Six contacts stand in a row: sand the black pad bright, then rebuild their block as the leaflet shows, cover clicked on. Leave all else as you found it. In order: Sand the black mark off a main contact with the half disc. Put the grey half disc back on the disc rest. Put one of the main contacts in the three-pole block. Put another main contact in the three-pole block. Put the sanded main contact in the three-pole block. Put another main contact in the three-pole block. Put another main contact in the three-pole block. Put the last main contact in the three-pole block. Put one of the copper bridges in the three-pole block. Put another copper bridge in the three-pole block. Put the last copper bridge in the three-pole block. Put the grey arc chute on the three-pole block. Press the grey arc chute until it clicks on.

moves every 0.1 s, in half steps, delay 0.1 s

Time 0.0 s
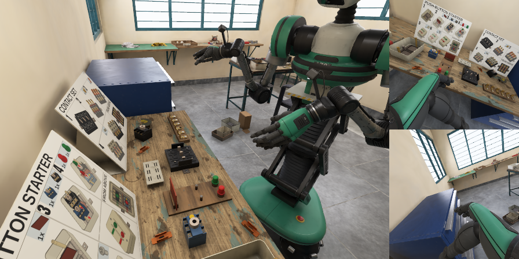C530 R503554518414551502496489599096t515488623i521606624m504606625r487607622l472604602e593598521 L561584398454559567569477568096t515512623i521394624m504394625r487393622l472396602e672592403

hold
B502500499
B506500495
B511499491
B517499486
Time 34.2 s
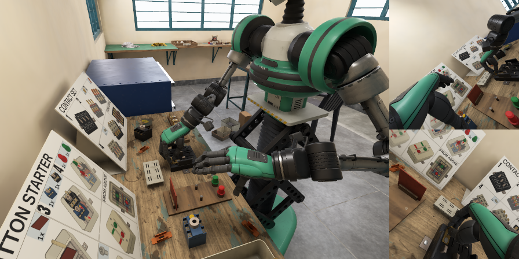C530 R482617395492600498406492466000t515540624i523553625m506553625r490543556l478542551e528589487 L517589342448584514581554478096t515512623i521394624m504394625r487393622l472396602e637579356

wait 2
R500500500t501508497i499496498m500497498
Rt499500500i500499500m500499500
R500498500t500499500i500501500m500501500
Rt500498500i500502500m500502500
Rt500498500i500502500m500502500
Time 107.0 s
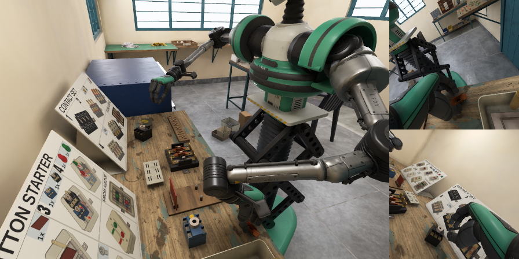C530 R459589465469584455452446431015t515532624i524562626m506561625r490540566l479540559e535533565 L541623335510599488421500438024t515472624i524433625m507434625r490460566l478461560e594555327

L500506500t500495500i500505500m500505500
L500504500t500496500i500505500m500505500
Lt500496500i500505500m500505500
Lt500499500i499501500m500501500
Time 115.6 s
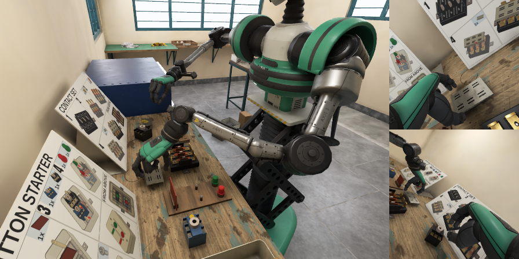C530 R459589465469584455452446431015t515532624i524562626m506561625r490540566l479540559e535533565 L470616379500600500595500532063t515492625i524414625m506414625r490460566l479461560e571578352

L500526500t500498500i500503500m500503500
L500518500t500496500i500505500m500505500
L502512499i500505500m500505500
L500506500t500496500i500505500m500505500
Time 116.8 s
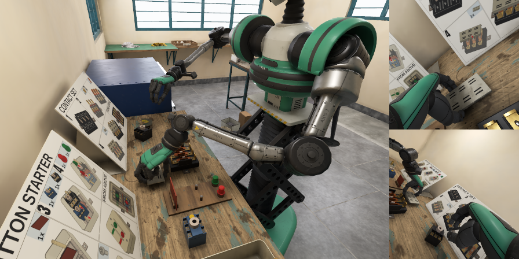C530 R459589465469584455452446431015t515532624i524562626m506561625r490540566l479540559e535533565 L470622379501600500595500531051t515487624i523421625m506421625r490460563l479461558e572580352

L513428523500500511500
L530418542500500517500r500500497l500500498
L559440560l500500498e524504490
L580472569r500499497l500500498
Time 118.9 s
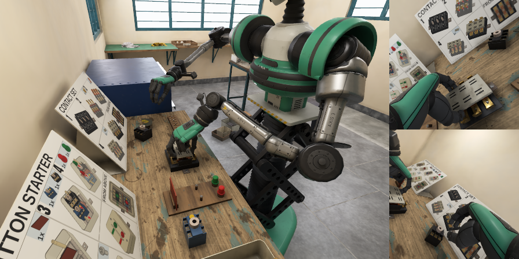C530 R459589465469584455452446431015t515532624i524562626m506561625r490540566l479540559e535533565 L493613401498600504596501530051t515487624i524421626m507421625r490458556l478458551e582584353

hold
hold
hold
L500504500t502482498r500499500
L500510500
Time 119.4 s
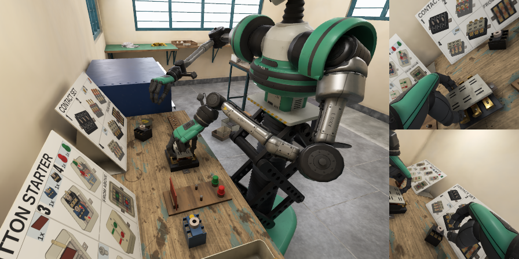C530 R459589465469584455452446431015t515532624i524562626m506561625r490540566l479540559e535533565 L493613401497600504595502530051t515487624i524421626m507421625r490458556l478458551e582584353

L500512500501498497500
L500510500
L500506500
hold
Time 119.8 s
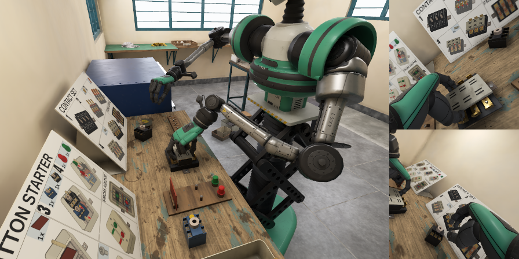C530 R459589465469584455452446431015t515532624i524562626m506561625r490540566l479540559e535533565 L493615401498600504595500531051t516488624i524422626m507422625r490457556l478458551e583585353

hold
hold
L498500501
L497500499
L497498499
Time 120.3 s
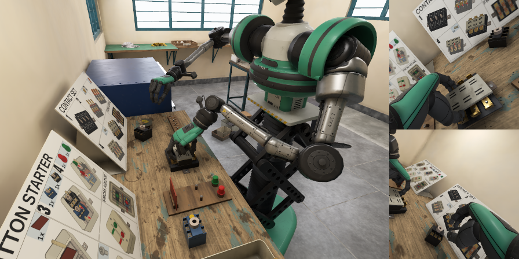C530 R459589465469584455452446431015t515532624i524562626m506561625r490540566l479540559e535533565 L493615401498600504595500531051t515488624i524422626m507422625r490457556l478458551e583585353

hold
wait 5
Lt501490499i499504499m500504499
Lt500499500i500500501m500501500
Lt500501500i500499500m500499500
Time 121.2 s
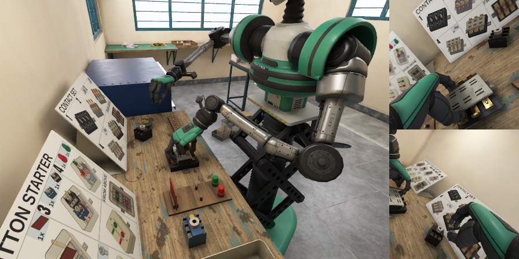C530 R459589465469584455452445431015t515532624i524562626m506561625r490540566l479540559e535533565 L493615401498600504595500531051t515488624i524422626m507422625r490457556l478458551e583585353

Lt500501500i500498500m500498500
Lt500501500i500498500m500497500
Lt500501500i500498500
L500496500
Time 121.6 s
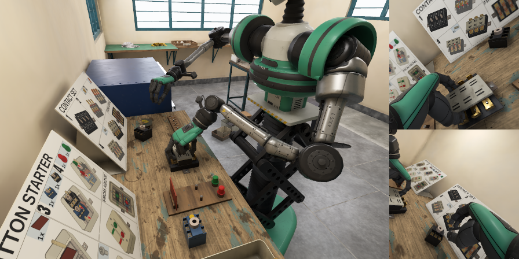C530 R459589465469584455452446431015t515532624i524562626m506561625r490540566l479540559e535533565 L493615401498600504595501531055t515491624i524420626m507421625r490457556l478458551e583585353

L500490500m500498500
L500482500
L500480500e491492493
L501484502t500494500i500506500m500506501r500503510l501503509
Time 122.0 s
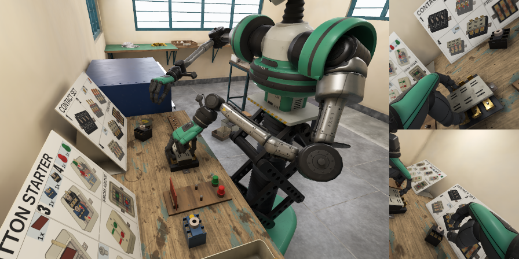C530 R459589465469584455452446431015t515532624i524562626m506561625r490540566l479540559e535533565 L493613401498600504595500531058t515491624i524419626m507418625r490457556l478458551e582584353

L500492504t500488500i500511500m500511501
L499498507499500498500t500488500i500513500m500512500
L499500509t500489500i500507500m500511500
L498500512497500499500t500490500i499506500
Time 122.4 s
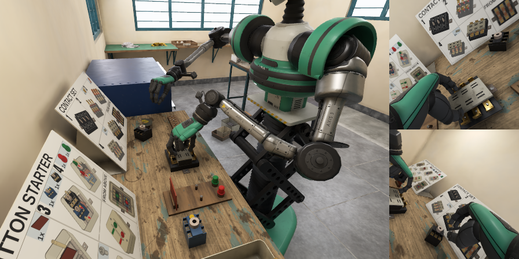C530 R459589465469584455452446431015t515532624i524562626m506561625r490540566l479540559e535533565 L492611402499600504595500531039t515482625i524429626m507428626r490460565l479461559e580584353

L498500512497500499500t500500499i499503499m499501499
L498500512t500494498i499507498m499504498r500500499l500500499
L498500512499500498500t500497500i500501500m500501500r501500500l501500500
L498500512499500496500t500495500i500502500m500503500r500500499l500500499
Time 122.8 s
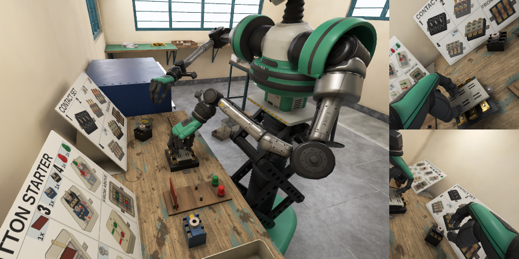C530 R459589465469584455452446431015t515532624i524562626m506561625r490540566l479540559e535533565 L492611404499600502595500531026t515476624i523435625m506433625r490460566l479461560e578584355

L497498510t501491498i500503499m500504499r500499498l500499498
L497498510499500498500t500500501i500499500m500499500r500500501l500500501
L498500512499500498500m500498501r500500501l500500501
L498500512
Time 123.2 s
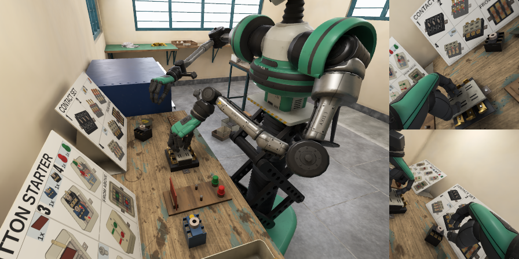C530 R459589465469584455452446431015t515532624i524562626m506561625r490540566l479540559e535533565 L492611406501600502595498531015t516468623i523438624m506437624r490460564l479461558e576584357

L499500509497500499500t500501500
L500500504
hold
hold
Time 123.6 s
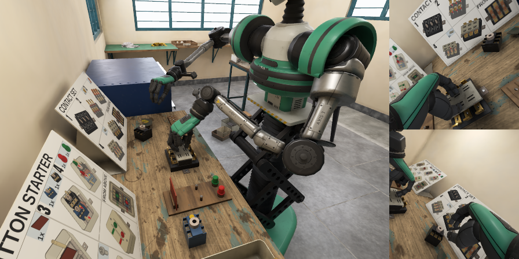C530 R459589465469584455452446431015t515532624i524562626m506561625r490540566l479540559e535533565 L491611408502600500595498531022t515472624i523435625m506434626r490460566l478461560e574585358

hold
L500502500
L500506500
L500508500
L500510500
L502512499
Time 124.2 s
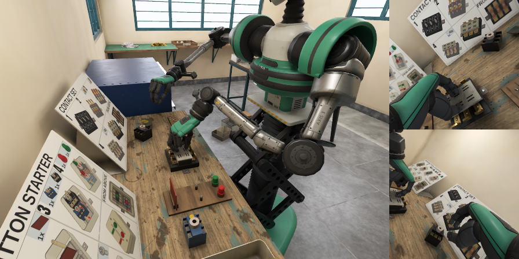C530 R459589465469584455452446431015t515532624i524562626m506561625r490540566l479540559e535533565 L491612408502600500595498531022t515471624i523435625m506435625r490460566l478461560e575585359

L502516499
L502520499
L502524499i501499501
L502528499
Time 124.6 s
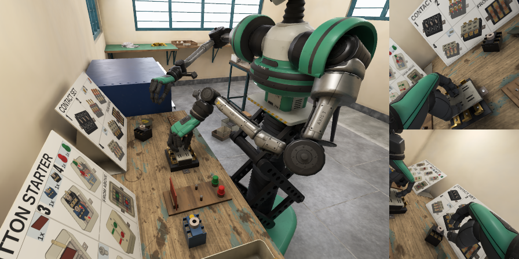C530 R460589466468584455452445431015t515532624i524562626m506561625r490540566l479540559e535533565 L491612408501600500595499531021t515472624i523436625m506435625r490460566l478461560e575585359

L502532499i501498501
L502536499
L497502499500500500500i501497501m501498501
hold
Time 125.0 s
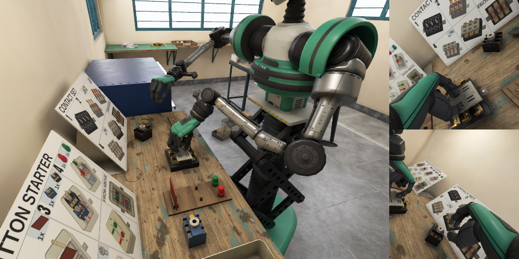C530 R460589466468584455452445431015t515532624i524562626m506561625r490540566l479540559e535533565 L491613408501600501595499531021t515473624i523436625m506436625r490460566l478461560e575585359

Li501497501
Li500499500m500499500
Li500498500
Li500498500
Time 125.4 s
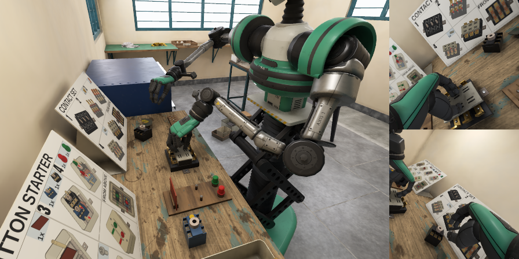C530 R459589465469584455452446431015t515532624i524562626m506561625r490540566l479540559e535533565 L490613408500600501595499531021t515472624i524435626m507435625r490460566l478461560e575585359

L500498500t500503500i500496500m499497500
L500476500t500510500i500489500m499490500
L500446494499500503500t500516500i500483500m499484500
L502426467493500525500t500517500i500484500m500484500
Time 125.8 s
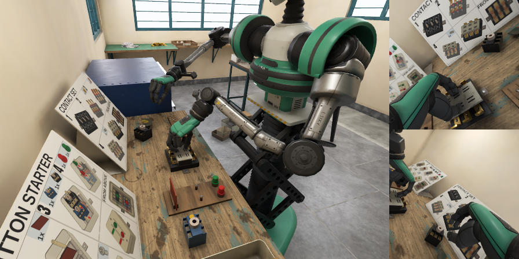C530 R459590465469584456452446431015t515532624i524562626m506561625r490540566l479540559e535533565 L491611408501600501595499531029t515474624i524430625m506431625r490460566l478461560e575585359

L503420438484500545500i500491500m500490500
L506420424480500558500e567470426
L507426426480500558500t500502500
L506442439485500543500
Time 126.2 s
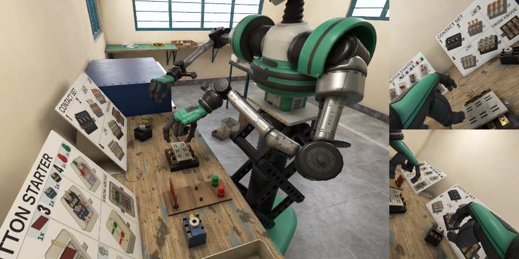C530 R459589465469584455452445431015t515532624i524562626m506561625r490540566l479540559e535533565 L490595397474596492591527530060t515491624i524416625m506415625r490460566l478461560e582581349

L502460456491500527500
L499480477494500513500
hold
hold
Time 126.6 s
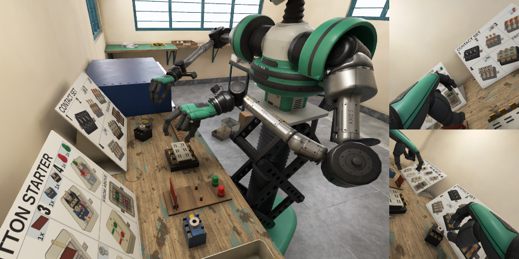C530 R459589465469584455452445431015t515532624i524562626m506561625r490540566l479540559e535533565 L490586387453587485583549527061t515491624i524416625m506415625r490460566l478461560e591576341

L500498500
hold
hold
L500500500
hold
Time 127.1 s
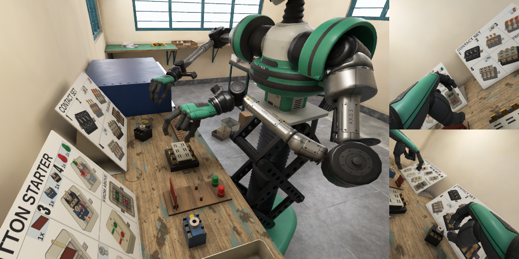C530 R459589465469584455452446431015t515532624i524562626m506561625r490540566l479540559e535533565 L490585387453587484583549527061t515491624i524416625m506415625r490460566l478461560e591576341

hold
hold
hold
hold
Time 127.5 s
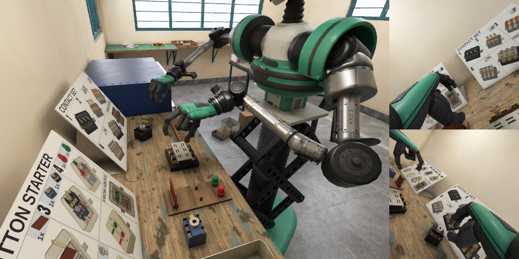C530 R459589465469584455452446431015t515532624i524562626m506561625r490540566l479540559e535533565 L490585387453587484583549527061t515491624i524416625m506415625r490460566l478461560e591576341

hold
hold
hold
hold
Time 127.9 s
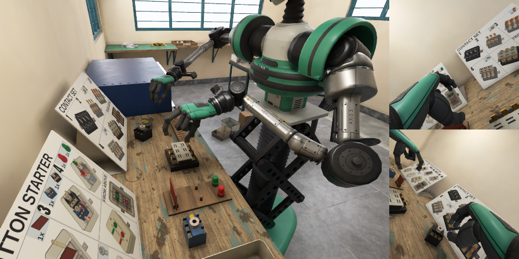C530 R459589465469584455452446431015t515532624i524562626m506561625r490540566l479540559e535533565 L490585387453587484583549527061t515491624i524416625m506415625r490460566l478461560e591576341

done
